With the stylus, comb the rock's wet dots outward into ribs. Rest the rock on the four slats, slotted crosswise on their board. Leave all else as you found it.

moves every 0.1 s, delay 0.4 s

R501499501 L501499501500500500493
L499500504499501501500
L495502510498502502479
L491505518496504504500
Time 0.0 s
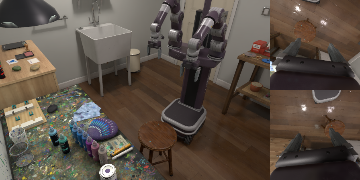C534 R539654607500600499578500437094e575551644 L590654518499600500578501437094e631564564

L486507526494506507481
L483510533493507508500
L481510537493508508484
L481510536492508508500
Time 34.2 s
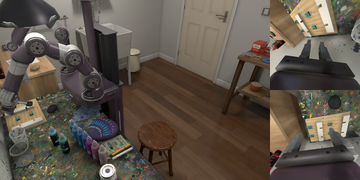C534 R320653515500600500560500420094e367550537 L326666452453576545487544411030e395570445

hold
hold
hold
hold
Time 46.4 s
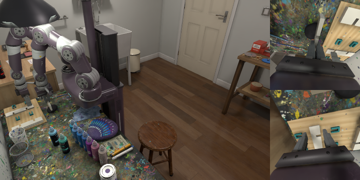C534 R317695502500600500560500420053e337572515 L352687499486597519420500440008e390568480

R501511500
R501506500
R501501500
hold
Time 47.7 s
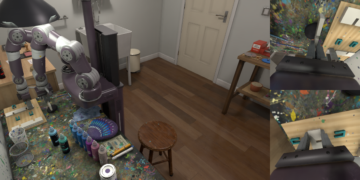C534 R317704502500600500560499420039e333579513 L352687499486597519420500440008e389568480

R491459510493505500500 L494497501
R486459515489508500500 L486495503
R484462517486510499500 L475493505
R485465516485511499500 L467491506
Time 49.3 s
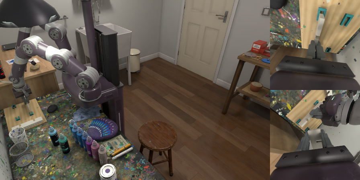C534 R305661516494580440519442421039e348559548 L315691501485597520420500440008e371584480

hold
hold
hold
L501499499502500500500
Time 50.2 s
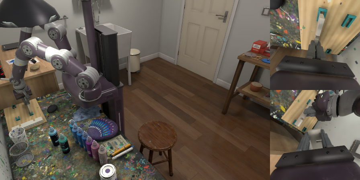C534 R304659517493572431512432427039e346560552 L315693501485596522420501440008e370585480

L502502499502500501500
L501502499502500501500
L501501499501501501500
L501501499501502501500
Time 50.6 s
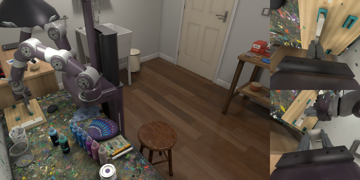C534 R304659517493573431512432427039e346560552 L315693501487595527420506440008e369586478

L500501499501502501500
L500501498500502501500
L501502498
L503501497499500499500
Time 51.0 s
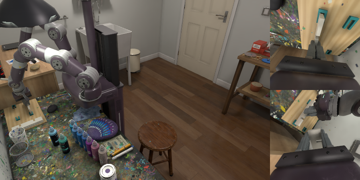C534 R304659517493573431512432427039e346560552 L316694500486595529420506441008e369587477

L503502498497500498500
L502503499495500497500
L501502500496499498500
L500502500497498499500
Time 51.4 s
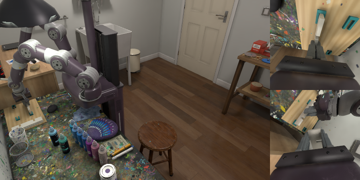C534 R304659517493573431512432427039e346560552 L315694500486595529419506442008e368587477

R501499500 L500502499498497499500
L500502499499497499500
L500502498499497499500
L500502499498497499500
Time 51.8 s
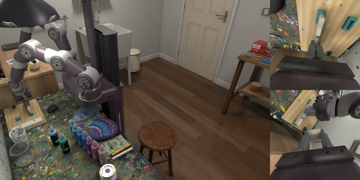C534 R304659517493573431512432427039e346560552 L316695499489596525419506442008e368588478

L500500500499498501500
L502500501499499502500
L503500501499501503500
L503500501499502503500
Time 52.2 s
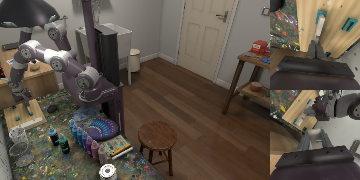C534 R304659517493573431512432427039e346560552 L315696499489597523421506439008e367589478

L503499501
hold
hold
hold
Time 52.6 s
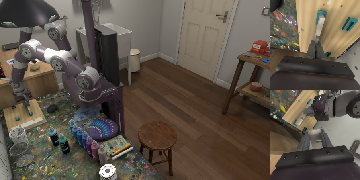C534 R304659517493573431512432427039e346560552 L315696499486597521421502439008e368588479

L501503501500500500500
L500507502499500501517
hold
L501503501
hold
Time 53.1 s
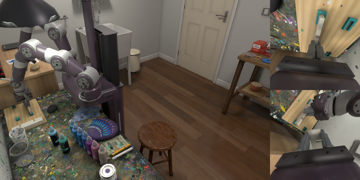C534 R304659517493573431512432427039e346560552 L316696500485597521421501439008e368588479

L501497499
L502490498
L503482496
L506472493501498500500
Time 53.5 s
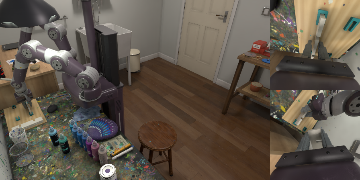C534 R304659518493573431512432427039e346560552 L315699500485597520421500439025e368589480

R502499500 L507465491503496500500
R507502504 L508467490506492500500
R513507508499500500500 L508471489509488500503
R521513513497500500500 L508475489511486499500
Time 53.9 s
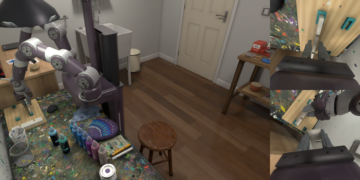C534 R304659517493573431512432427039e346560552 L316695499485597520421500439025e369586480

R526517511497499501500 L508478490512486499500
R523519492498499501500 L507480492512486499500
R516518470499500500500 L505480492512486498500
R509515460 L501482492512487497500
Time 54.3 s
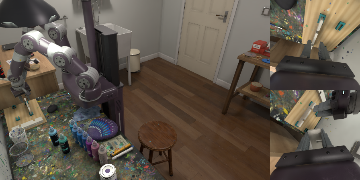C534 R307661520493572430512431428039e346560553 L319680495481594528430507429028e376576474

R505511461 L498483494512487497500
R503507469499500501500 L496485496512487497500
R502504479 L493486498512487497503
R502501489 L490488499513488497500
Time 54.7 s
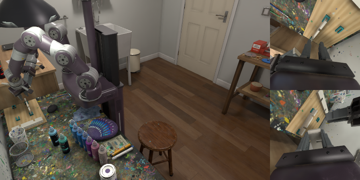C534 R315669516494569428512429431039e344564553 L321672492476589538444519419028e381570468

L487489500513488497500
L486491500513488497500
L485491501513488496500
L485490501513489495500
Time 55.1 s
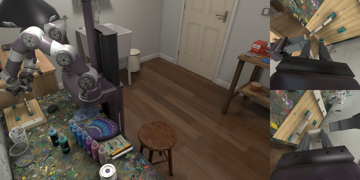C534 R316673502494569428513429431039e342567545 L318665489470582550464539415031e383568464

L485490501513490495500
L488492501511492496500
L492495500508494498500
L496497500504496499500
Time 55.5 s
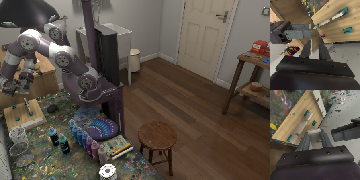C534 R316673502493569428513429431039e342568545 L313662490466574558479554419031e381570461

L500498500
hold
hold
L498504507
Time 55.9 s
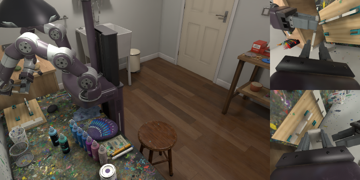C534 R316673502493569428513429431039e342568545 L307659490462566565493568427031e378573459

L494510515501500501500
L491513520
L491515522
L492513518
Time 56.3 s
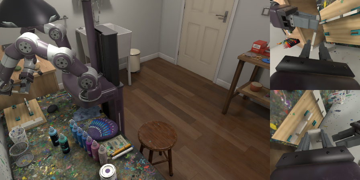C534 R316673502493569428513429431039e342568545 L306659490462566565494568427031e378573459

L494511514
R501499499 L497506507
hold
hold
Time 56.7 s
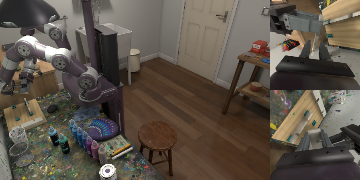C534 R316673502493569428513429431039e342568545 L302665499462565566494569428031e374578463

L501499500500500500469
L501499500
hold
hold
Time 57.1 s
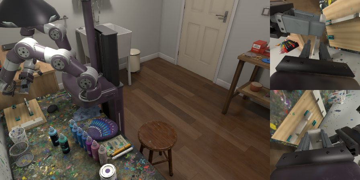C534 R316673502494569428513429431039e342568545 L301668501462565566494569428031e372581465

R501500499500500500528
hold
hold
hold
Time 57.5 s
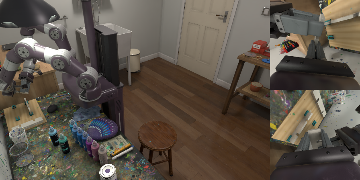C534 R316673502494569428513429431039e342567545 L300668501462565566493569428008e372582465

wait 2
R501498501
R502493506
R503488512 L502499500500501501500
R506489515504498502500 L502501498497503502500
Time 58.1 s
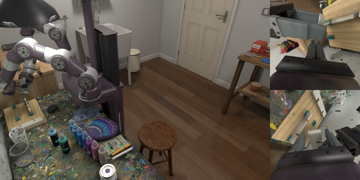C534 R316673502494569428513429431068e342568545 L300668501462565566494569428008e372581465

R509494515509496504496 L501503496493505503500
R512504509513494504500 L500506495490508504500
R512513502515492504497 L501509494487510505500
R512517498516491504500 L501510493486511506500
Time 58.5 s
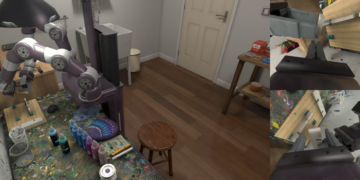C534 R317670505494569428513429431068e344566547 L301668501462565566492569428008e372582465

R512517498516491504500 L500509492486511505500
R513517499516491504500 L501509493486512505500
R513517500516491504497 L501509493486512505500
R512516500516491503500 L501508493487513504500
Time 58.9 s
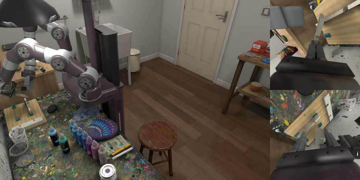C534 R321673508495581442524444421062e349562545 L300671499466573559479555419008e371582466

R512516499516491502500 L500508492487513503500
R512516499516490501500 L500509492487513503500
R513516500515490501496 L501509493487514503500
R512515500515490501500 L501509493487514502500
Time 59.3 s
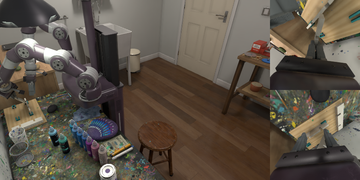C534 R326681508497592462538466414059e351562538 L300676496470582549461536415008e370583467

R512514499514491500500 L501509492488514501500
R510512499512492500500 L500508492488514501500
R507509499508494500500 L501508493489514501500
R504504500504497500500 L501510494489513501500
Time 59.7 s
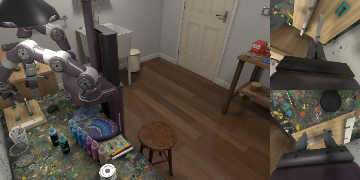C534 R330687508499598481549484415055e348564527 L300679493475588539444520419008e369585469

R502500500 L502514494490512500500
L501516496494508500500
L501518498497504500500
L501512499
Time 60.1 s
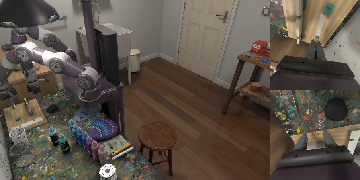C534 R334693507500600499560499420055e342566514 L300684490482595527426505432008e367589471

hold
hold
L502499500
hold
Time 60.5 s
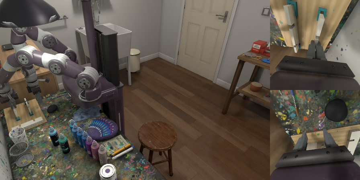C534 R334693508500600499560500420055e342567513 L300692488485597520420500440008e364594473

L501499500502500500500
L501500500503500500500
L502500499504500500500
L502500499504500500500
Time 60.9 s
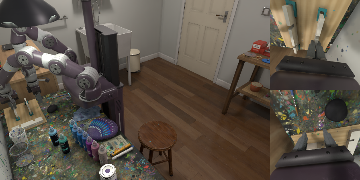C534 R334693508500600499560499420055e342566513 L300692488485597520420500440008e364595473

R502500500 L502501499503500500500
L502502499502500501500
L502502499502500501500
L501501499502500501500
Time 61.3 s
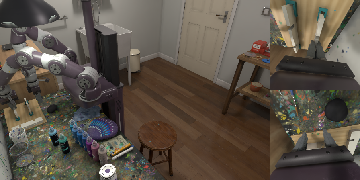C534 R334693507500600499560499420055e342566513 L300692488485596525420503440008e364595472

L501501499
L501502499501502501500
L500502499501503501500
hold
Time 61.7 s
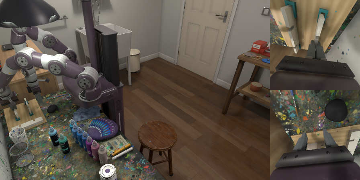C534 R334693508500600499560499420055e342567513 L300693488484595528420504440008e364596470

L501501498500501500500
L503502497499500500500
L503503498497500499500
L502503499495500497500
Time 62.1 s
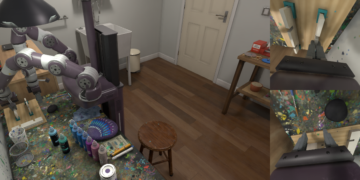C534 R334693508500600499560499420055e342567513 L300694488484595529419504442008e363596470

L501502500496499497500
L500502500498498498500
L500503499498497499500
L500503499498497499500
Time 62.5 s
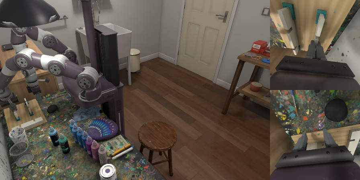C534 R334693507500600499560499420055e342567513 L300695487486595526419504442008e363597470

L501502499498497499500
L500501499
L501501500499499501500
L501500501499499502500
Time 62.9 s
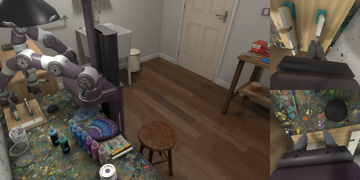C534 R334693507500600499560500420055e342567513 L300695487487596524420504440008e363598471

L502500501499500503500
L503500502499501503500
hold
hold
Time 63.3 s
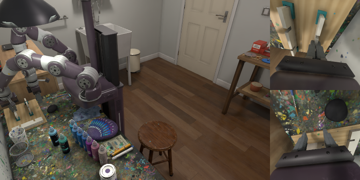C534 R334693508500600499560499420055e342567513 L300696487487597522421504438008e362599471

hold
L501503501500501500500
L500506502499501501517
L500506502
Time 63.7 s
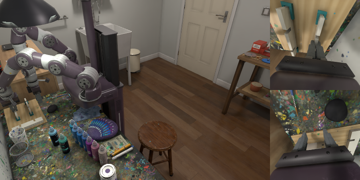C534 R334693507500600499560499420055e342567513 L300696487484597520421500439008e363597472

hold
hold
L502497500
L503490498
L505481495500499500500
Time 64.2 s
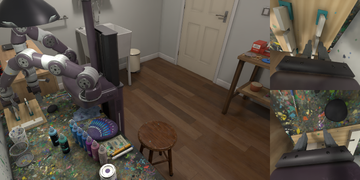C534 R334693508500600499560499420055e342567513 L300698488484597519420498440025e363598473

L508471490501498499500
L511467487501497499500
L508477490
L504491496500499499500
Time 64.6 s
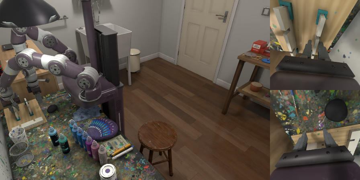C534 R334693508500600499560499420055e342567513 L300697488483597519420498440025e363597473

hold
L501500500
hold
hold
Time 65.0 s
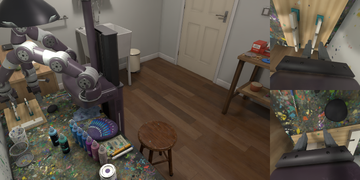C534 R334693507500600499560499420055e342567513 L303686484483596520422499437025e367587470

hold
Re501501502
Re501501502
Re501501502
Re501501501
